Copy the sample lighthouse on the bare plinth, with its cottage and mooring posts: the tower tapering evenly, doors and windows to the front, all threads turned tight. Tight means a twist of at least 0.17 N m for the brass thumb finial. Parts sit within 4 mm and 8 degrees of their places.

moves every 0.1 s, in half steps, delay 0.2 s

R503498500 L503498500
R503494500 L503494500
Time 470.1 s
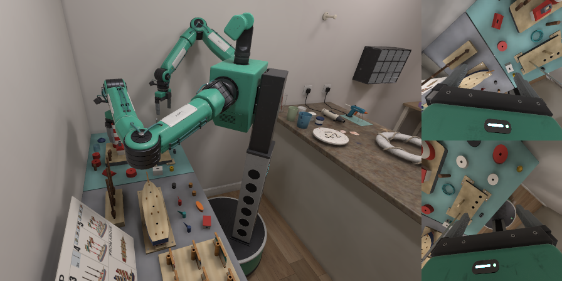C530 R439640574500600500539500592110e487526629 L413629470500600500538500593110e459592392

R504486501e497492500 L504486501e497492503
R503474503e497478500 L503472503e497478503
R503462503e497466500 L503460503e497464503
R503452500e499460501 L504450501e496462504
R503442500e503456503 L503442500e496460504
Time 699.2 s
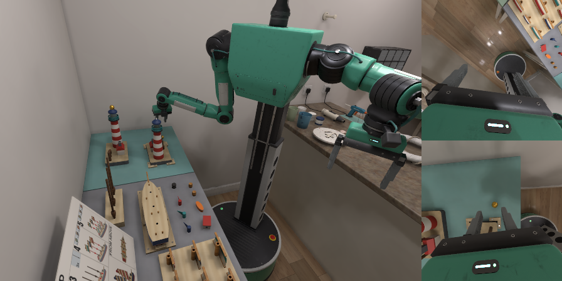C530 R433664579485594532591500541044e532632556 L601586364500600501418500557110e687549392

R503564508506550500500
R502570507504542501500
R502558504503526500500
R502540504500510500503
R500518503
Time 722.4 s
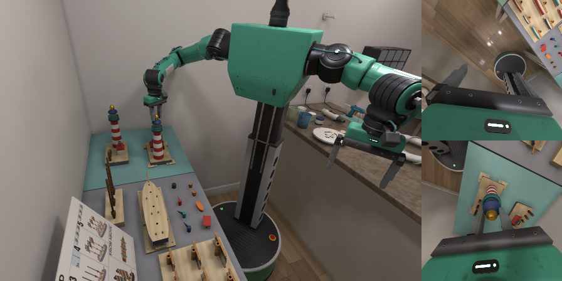C530 R440630521500600500447500415034e459566612 L601586364500600501418500557110e687549392

R501500501501382501500e493494499
R501500501500382503500e496496499
R501498501499386501500
R500498503500406500500
R500498503500430500466
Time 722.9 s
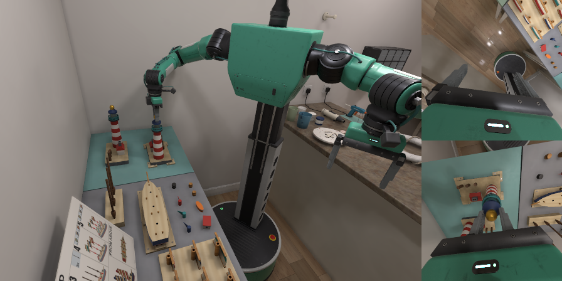C530 R440630521500600500549500413034e458565611 L601586364500600501418500557110e687549392

R501498501500462500500
hold
R501500501
R501500501500504500500
R501500501500524500500
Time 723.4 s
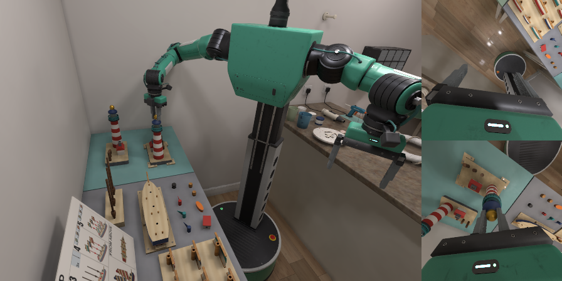C530 R440630521500600500587500450023e456561611 L601586364500600501418500557110e687549392

R501500501500550500500
R501500501500582500500
R501500501500604500500e524548500
R501500501499616499500
R501498501499620499500
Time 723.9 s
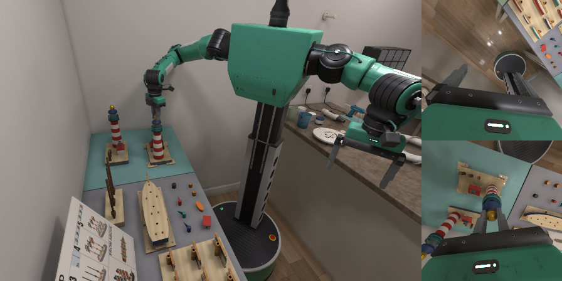C530 R440630521500600500565500424023e458564611 L601586364500600501418500557110e687549392

R501498501500620500500
R501498501500618500500
R501498501499618499500e539570481
R501498501499618499500e529554486
R501498501500618500500e510520493
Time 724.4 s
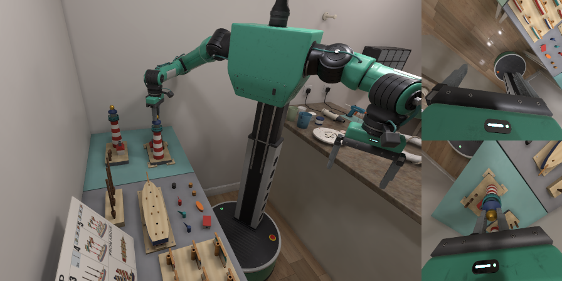C530 R440630521500600500466501406023e466579610 L601586364500600501418500557110e687549392

R501498501500620500500e503506497
R501498501500618500500e500502500
R501498501500620500500e497500500
R501498501500618500500e496496502
R501498501500620500500e500502500
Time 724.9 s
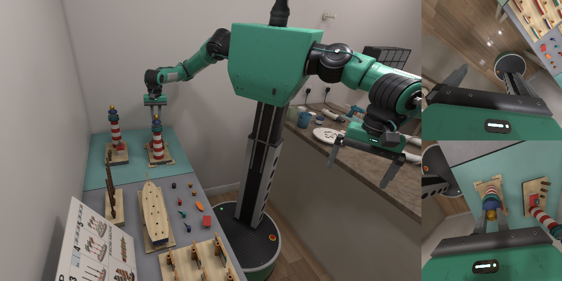C530 R440630521500600500401500485023e470586608 L601586364500600501418500557110e687549392

R501498501499618499500e500500500
R501498501500618500500e497500500
R501498501500620500500e496496502
R501498501499620499500e501504499
R501498501500620500500e500502500
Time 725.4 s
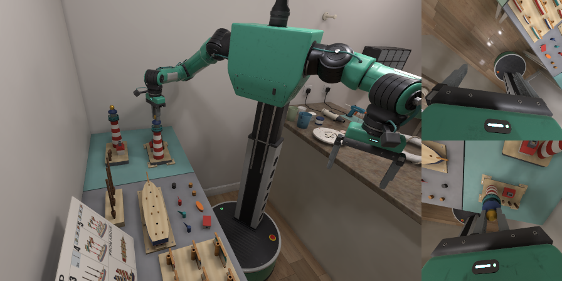C530 R440630521500600501439500579023e470586608 L601586364500600501418500557110e687549392

R500498503500618500500e500502500
R500498503499618501500e499496501
R500498503499618501500e500502500
R500498503499618499500e499500499
R500498503499616499500e511522491
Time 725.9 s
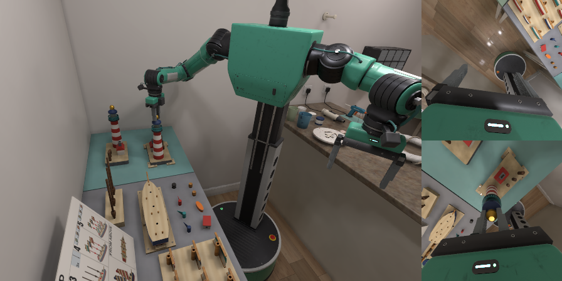C530 R440630521500600500541499591023e470586608 L601586364500600501418500557110e687549392

R500498503499596501500
R500498503500570500500
R500498503500538500500
hold
hold
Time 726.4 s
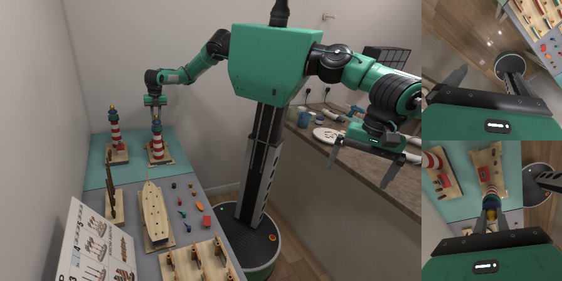C530 R440630521500600500596500529023e474593606 L601586364500600501418500557110e687549392

hold
R500498503500500500511
hold
hold
R501498501
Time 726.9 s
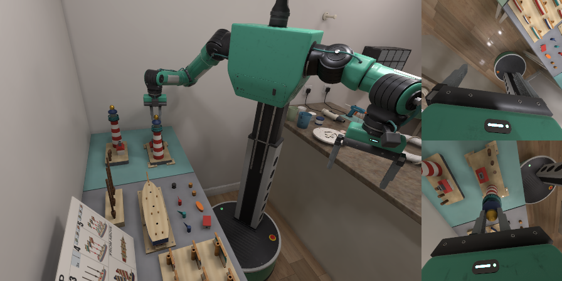C530 R440630521500600500598500519034e474594605 L601586364500600501418500557110e687549392

R501498501500488500500
R501498501500464500500
R501500501500434500500e474454519
R501500501499406501500
R503498503500388500500
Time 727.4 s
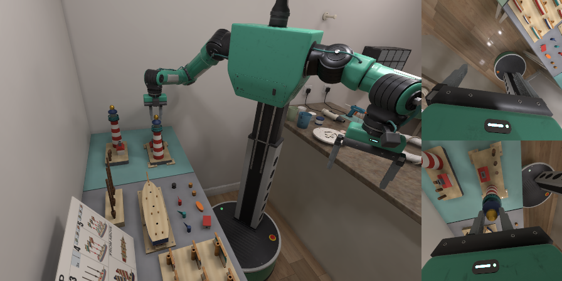C530 R440630521500600500594500535034e473592606 L601586364500600501418500557110e687549392

R503498503500382500500
R501498501500382500500e461434513
R501500501500382500500
R500498503500382500500
R500498503500382500500
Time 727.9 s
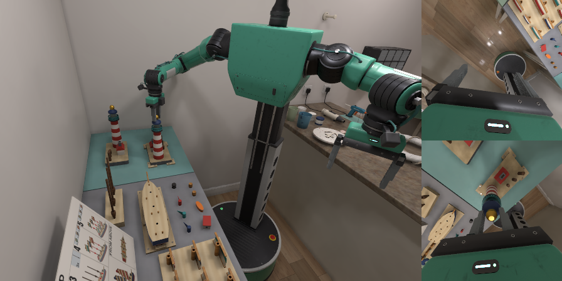C530 R440630521500600500519500598034e464575611 L601586364500600501418500557110e687549392

R501498501500382500500e485474502
R501498501500382500500e493492499
R501498501500382500500e497498500
R501498501500382500500e500502500
R501500501500382500500e497496500
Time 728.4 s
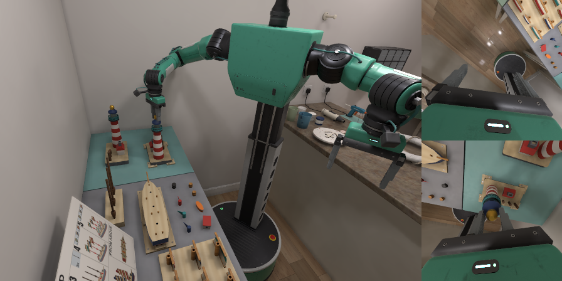C530 R440630521500600500423500564034e459566611 L601586364500600501418500557110e687549392

R500500503500380500500e500502500
R500498503499380501500e499498499
R501498501499380501500e500502500
R503498503501382501500e499502499
R501498501501382501500e497502497
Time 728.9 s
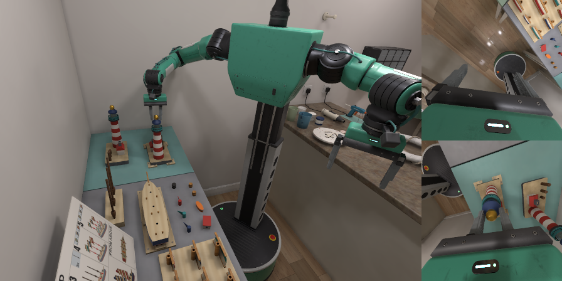C530 R440630521500600500407500464034e459566612 L601586364500600501418500557110e687549392

R501500501500382500500e500504500
R501500501499382501500e496492499
R501498501499382501500e497494500
R500498503500382500500e494492500
R500498503500380500500e500504497
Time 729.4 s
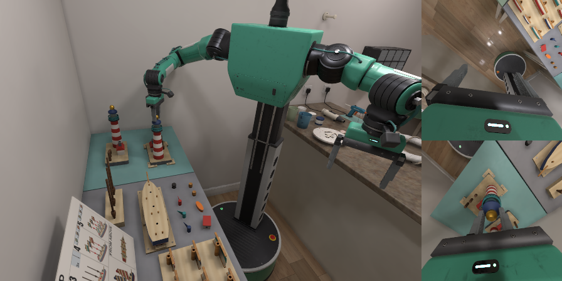C530 R440630521500600500487500401034e459566611 L601586364500600501418500557110e687549392

R501498501500380500500
R501500501499394501500
R501500501499418501500
R501498501500446500466
R501498501500476500500
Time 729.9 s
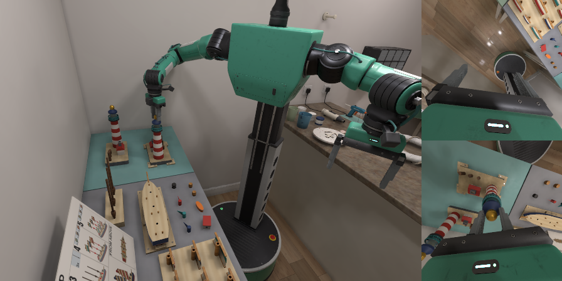C530 R440630521500600500577500436034e457562611 L601586364500600501418500557110e687549392

hold
hold
R503498503500514500500
R503498503500536500500
R503498503500564500500
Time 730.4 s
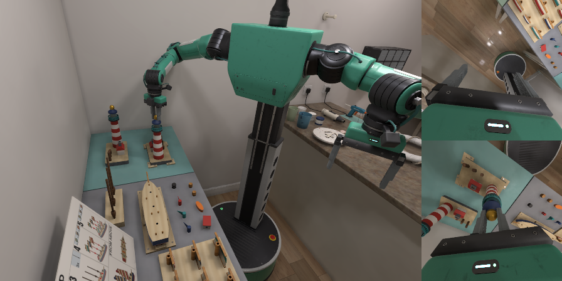C530 R440630521500600500586500449023e456560611 L601586364500600501418500557110e687549392

R503498503500594500500
R503498503500612500500e524552498
R501498501500618500500
R501498501500618500500
R501498501500618500500
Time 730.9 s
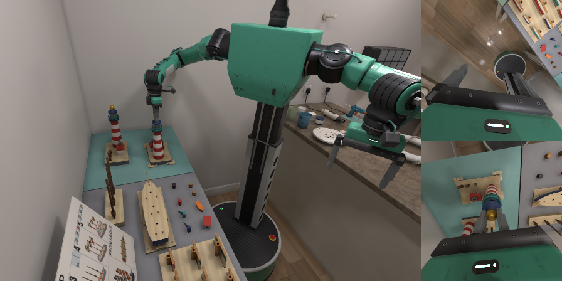C530 R440630521500600500529500404023e460568612 L601586364500600501418500557110e687549392

R501498501499620499500
R501498501499620499500e542572481
R501498501500620500500e526548486
R501498501500618500500e505514494
R501498501500618500500e500502500
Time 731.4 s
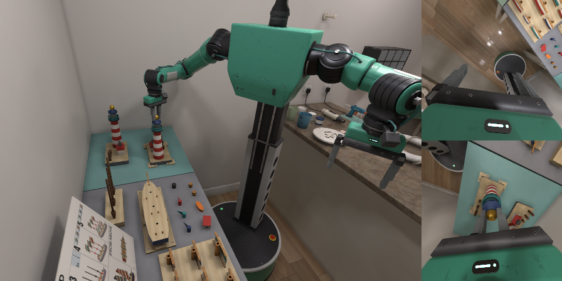C530 R440630521500600500430500429023e469584609 L601585364500600501418500557110e687549392

R501498501500618500500e501504499
R501498501500620500500e500502500
R501498501500620500500e494494503
R501498501500618500500e497500500
R501498501499618499500e501504499
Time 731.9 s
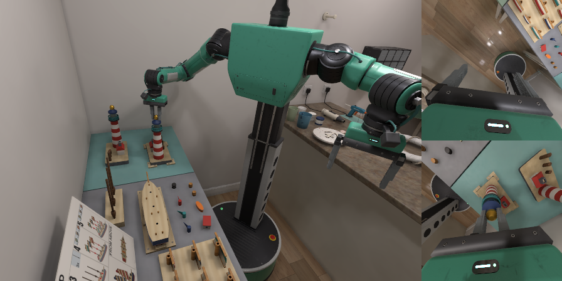C530 R440630521500600500404500528023e470586608 L601586364500600501418500557110e687549392

R501498501497618500500e501502499
R500498503500618500500e496494502
R500498503499620499500e500502497
R500498503499620499500e503506497
R500498503500618500500e500502500
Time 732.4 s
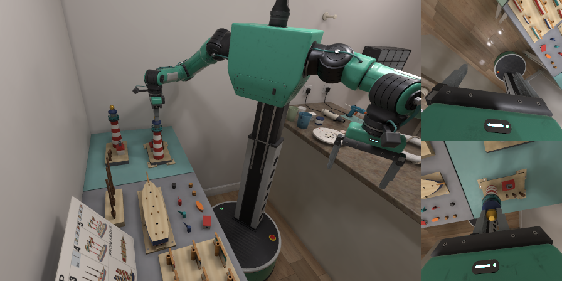C530 R440630521500600500478500597023e470586608 L601585364500600501418500557110e687549392

R500498503499618501500e496494502
R500498503499618501500e499500499
R500496503500620500500e501506499
R500496503500606500500e512522492
R500496503500584500500
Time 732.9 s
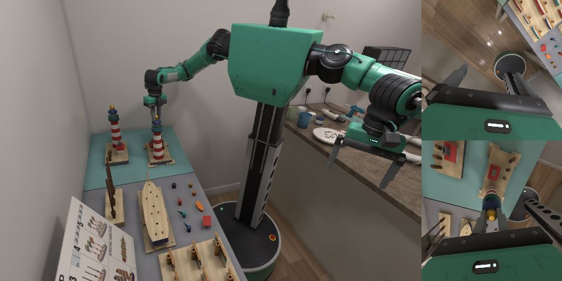C530 R440630521500600500575500566023e470586608 L601586364500600501418500557110e687549392

R500496503500552500500
R500496503499524501500
hold
hold
R502496504500500500511
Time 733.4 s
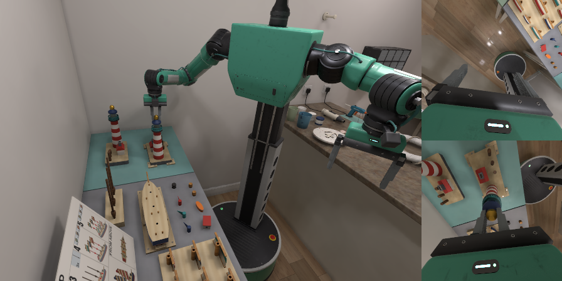C530 R440630521500600500598500519023e474593606 L601586364500600501418500557110e687549392

hold
hold
hold
R500500500500494500500
R500500500500476500500
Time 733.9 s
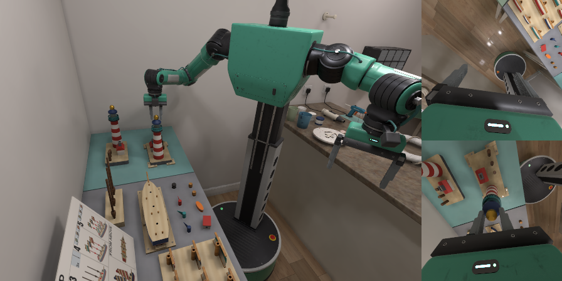C530 R440630521500600500598500518034e474593606 L601585364500600501418500557110e687549392

R501500501500450500500
R502498504500418500500e468446523
R503498503500396500500
R501498501499386501500
R501500501500382500500e462432514
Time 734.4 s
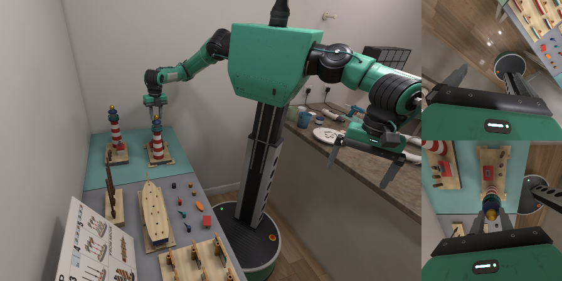C530 R440630521500600501581500559034e470586608 L601586364500600501418500557110e687549392

R500500503500380500500
R501498501500382500500
R501498501500382500500
R501498501500380500500e482470499
R500498503500382500500e490484499
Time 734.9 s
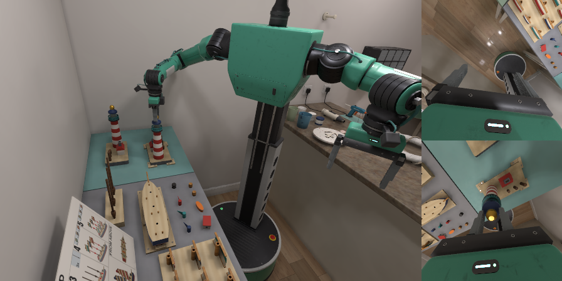C530 R440630521500600500488500599034e461570611 L601586364500600501418500557110e687549392

R501498501500382500500e497500500
R501498501500382500500e499502499
R501498501500382500500e499502499
R500500503500380500500e500502500
R501500501499380501500e496494499
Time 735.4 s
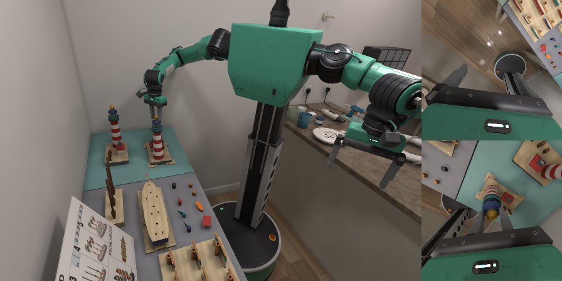C530 R440630521500600500407500537034e459566611 L601585364500600501418500557110e687549392

R501498501500380503500e499502499
R503498503501382501500e497500500
R501498501500382500500e499502499
R500498503500380500500e500500500
R500500503499382501500e499496499
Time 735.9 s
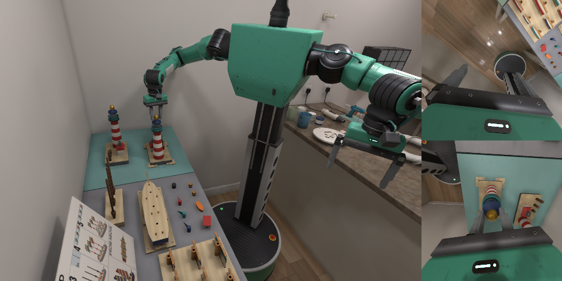C530 R440630521500600500423500436034e459566611 L601585364500600501418500557110e687549392

R501500501499382501500e497494500
R501498501501382501500e493494499
R501498501501382501500e499504499
R501498501500382500500e496494499
R501500501500386500500
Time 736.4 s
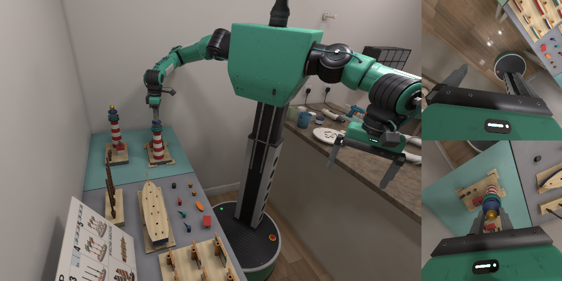C530 R440630521500600501519500402034e458565611 L601586364500600501418500557110e687549392

R500498503500404500500
R503500503500430500466
R501498501499462501500
hold
hold
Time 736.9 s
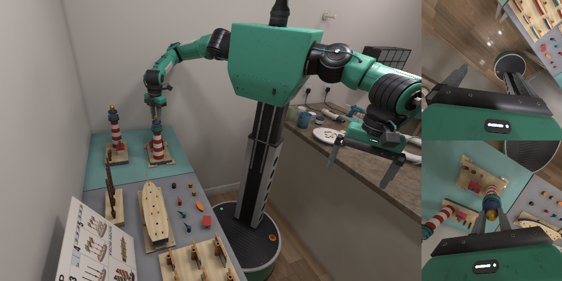C530 R440630521500600501584500445028e456560611 L601586364500600501418500557110e687549392

R501498501500506500500
R501498501500524500500e518540501
R501498501500550500500
R501498501499582499500
R501498501499606499500
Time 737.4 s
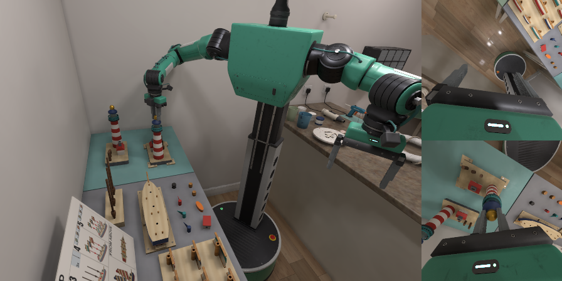C530 R440630521500600501580500441023e457563611 L601586364500600501418500557110e687549392

R501498501500616500500
R501498501500618500500
R501498501500618500500e527552492
R500498503500618500500
R500498503500620500500
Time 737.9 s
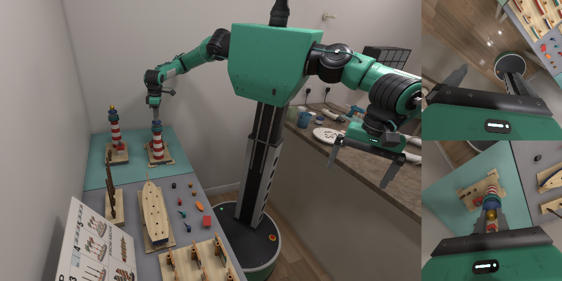C530 R440630521500600500497500400023e464576610 L601585364500600501418500557110e687549392

R500498503499620501500e519534491
R500496503497618500500e508512494
R500496503499618499500e500500500
R500496503500620500500e494496500
R500496503500618500500e493494502
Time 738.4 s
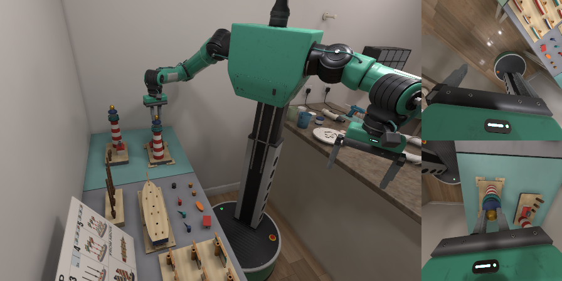C530 R440630521500600500416500445023e470587608 L601586364500600501418500557110e687549392

R500496503500618500500e493492502
R500496503500618500500e499500499
R500496503500618500500e499500499
R500496503499618499500e499500499
R501496501499620499500e494496500
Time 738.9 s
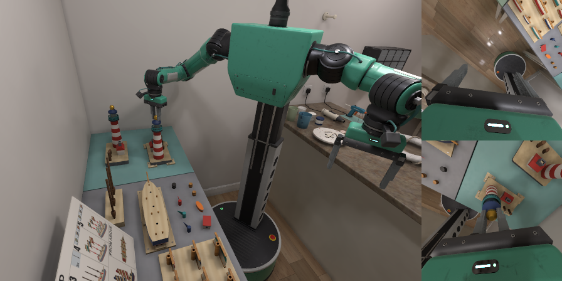C530 R440630521500600500417500556023e470586608 L601586364500600501418500557110e687549392

R501496501499620499500e499502499
R501496501500618500500e497500500
R501496501500618500500e499500501
R501496501499620499500e497496500
R501496501499618499500e501504499
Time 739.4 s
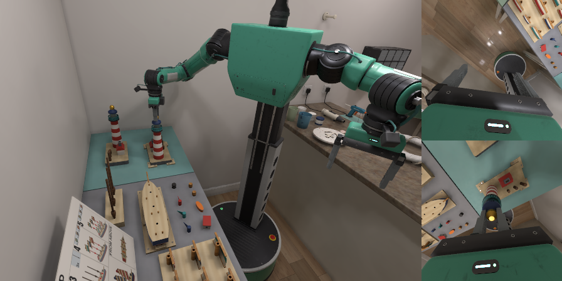C530 R440630521500600500510500600023e470586608 L601585364500600501418500557110e687549392

R501496501500618500500e500502500
R500496503500614500500e510520493
R500496503500594500500
R501496501500570500500
R501496501500540500500
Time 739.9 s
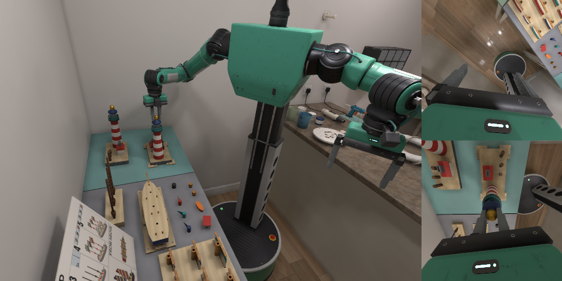C530 R440630521501600500591499542023e471588608 L601586364500600501418500557110e687549392

hold
hold
hold
R501496501500500500511
hold
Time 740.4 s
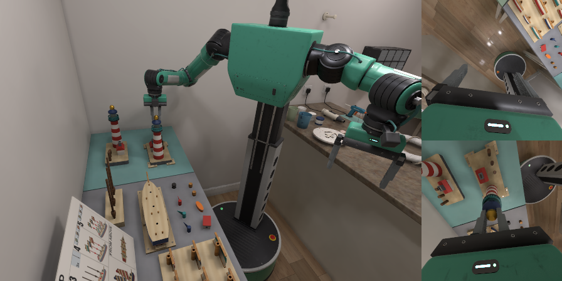C530 R440630521500600500598500518023e474594605 L601585364500600501418500557110e687549392

hold
hold
R502500504500486500500
R502500504500464500500
R500498503499434501500e472454518
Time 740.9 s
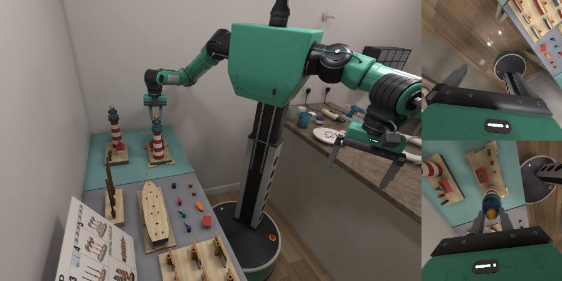C530 R440630521500600500598500519034e474594605 L601586364500600501418500557110e687549392

R500498500499406501500
R501498501500388500500
R501498501500382500500
R500498503500380500500e461430513
R501498501500382500500
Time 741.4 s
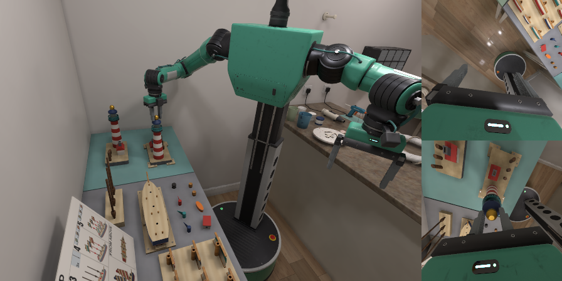C530 R440630521500600500559500581034e468582609 L601586364500600501418500557110e687549392

R501498501500382500500
R501500501500382500500
R501500501500382500500e487480499
R501498501500382500500e494492500
R503498503500382500500e497496500
